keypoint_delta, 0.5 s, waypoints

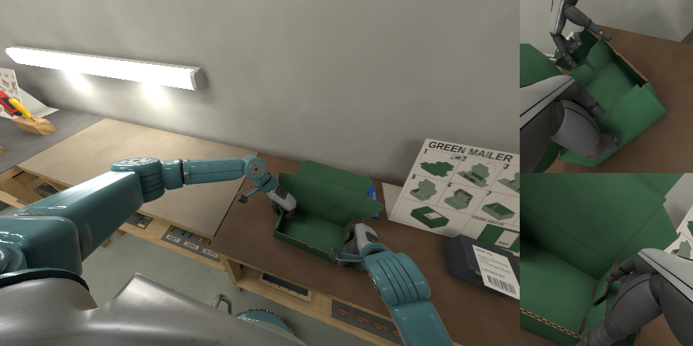R 258 519 198, -8 99 15, 53 -9 85, 68, tips 15 -13 123, 16 98 125, 6 43 74. L 84 548 309, 7 100 -1, -92 7 38, 1, tips 15 -33 124, 17 -52 122, 7 -45 59. Base. Head 19 47. Camera 587, 0 73 69, 100 0 0

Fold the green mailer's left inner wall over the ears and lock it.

R502506503506497507490503482t500501500i499492501m500500500 L497524498503500493494501497t501490497i500500499m500501504 B500500500
